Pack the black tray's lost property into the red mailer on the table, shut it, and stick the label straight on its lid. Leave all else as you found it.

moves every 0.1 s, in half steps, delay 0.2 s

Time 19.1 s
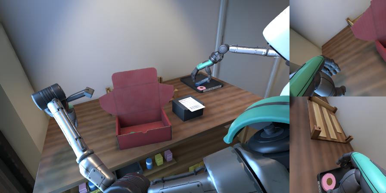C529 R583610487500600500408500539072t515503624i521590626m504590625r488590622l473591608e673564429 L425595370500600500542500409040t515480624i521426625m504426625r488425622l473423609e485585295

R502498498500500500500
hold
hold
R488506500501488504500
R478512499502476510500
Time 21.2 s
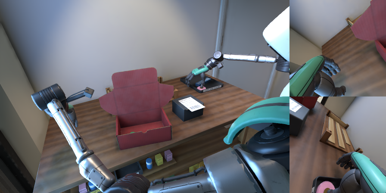C529 R574619488485599501401485505072t515503624i521590626m504590625r488590622l473591608e665570432 L425595370500600500542500409040t515480624i521426625m504426625r488425622l473423609e485586295

R510504512
R512504514
R514504514t498499500
R514504516t498498500
R512502514
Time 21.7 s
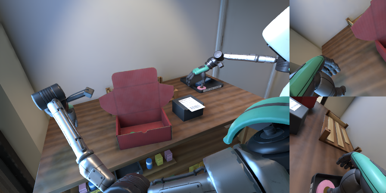C529 R575619491484599501401484505069t516505625i521590626m504590625r488590622l473591608e664570432 L425595370500600500542500409040t515480624i521426625m504426625r488425622l473423609e485586295

R512498512t498497500
R511490510
R513472506501500496500
R518458499499500492500t501500500
R538460492499500482500
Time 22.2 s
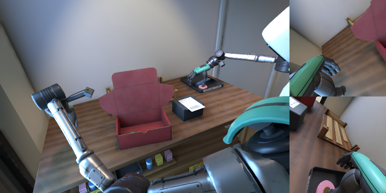C529 R579618494484599501401484505072t514503625i521590626m504590625r488590622l473591608e664570433 L425595370500600500542500409040t515480624i521426625m504426625r488425622l473423609e485586295

R554470490500500474500t501501500e517470496
R537482494499500482500
R514494498
hold
hold
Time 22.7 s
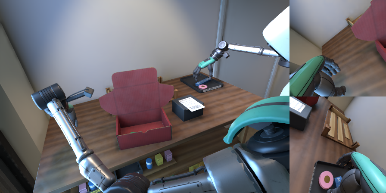C529 R588609493499600500400499505071t515503625i521590626m504590625r488590622l473591608e667564432 L425595370500600500542501409040t515480624i521426625m504426625r488425622l473423609e485585295

hold
hold
R500498498
hold
R500498500
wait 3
R500524498
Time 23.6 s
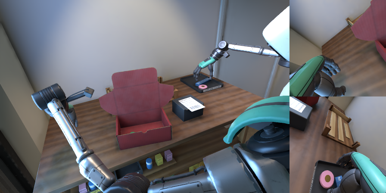C529 R588609493500600500400500505071t515503625i521590626m504590625r488590622l473591608e667565432 L425595370500600500542500409040t515480624i521426625m504426625r488425622l473423609e485585295

R500548498
R500554498
R500544498
R500536500
R500530500
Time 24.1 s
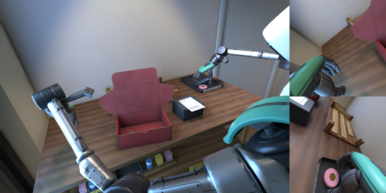C529 R588617492500600500400500505071t515503625i521590626m504590625r488590622l473591608e667567432 L425595370500600500542500409040t515480624i521426625m504426625r488425622l473423609e485585295

R500518500
hold
hold
hold
Rt500503500i500495500m500494500r500495500l500494501
Rt500509500i500490500m500489500r500489500l500489501
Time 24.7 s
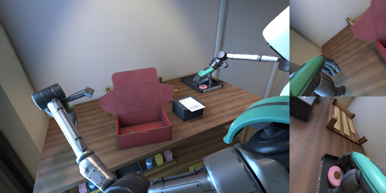C529 R588624492500600500400500505071t515503625i521590626m504590625r488590622l473591608e667569432 L425595370500600500542500409040t515480624i521426625m504426625r488425622l473423609e485585295

Rt500510500i500489500m500488500r500489500l499490500
Rt500509500i500490500m500494500r500494500l499494499
Rt500508500i500495500m500495500r500495500l500500499
Rt500501500i500499500m500499500r500495500l500497500
Rt501506499i500497499m500498499
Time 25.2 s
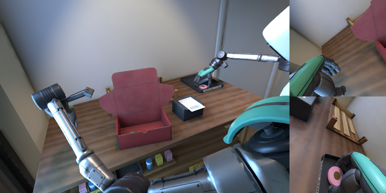C529 R588624492500600500400500505052t515512625i521578626m504579625r488579622l472579609e667569432 L425595370500600500542500409040t515480624i521426625m504426625r488425622l473423609e485585295

Rt501512498i499493499m500497499
R500488500t501513498
R500470498t501515498i500490499m500494499r500497500l500497500
R502446498m500493499r500496500
R502422498
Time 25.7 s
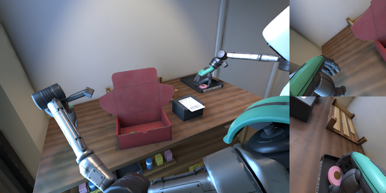C529 R588622492500600500400500505050t515513624i521579625m504579625r488574622l472576609e667569432 L425595370500600500542500409040t515480624i521426625m504426625r488425622l473423609e485585295

R500426498t500514498l500499500
R500462500
hold
hold
hold
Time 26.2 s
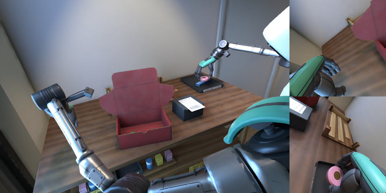C529 R589608492500600500400500505049t515513624i522578626m503578625r488571622l472573609e667565432 L425595370500600500542500409040t515480624i521426625m504426625r488425622l473423609e485585295

hold
R480494459500504500500
R458488419500506500500e532484487
R452486404502506500500e530486486
R454486404500506500500e522494489
R454488406498506500500e511498494
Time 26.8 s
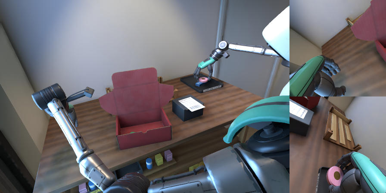C529 R584607484500600500400500508049t515513624i522578626m503577625r488570622l472573609e671564430 L425595370500600500542500409040t515480624i521426625m504426625r488425622l473423609e485585295

R454490406498508500500e502496498
R452488406500508500500e498494502
R452486406500506500500
R452486406500506502500
R454488406498506502500
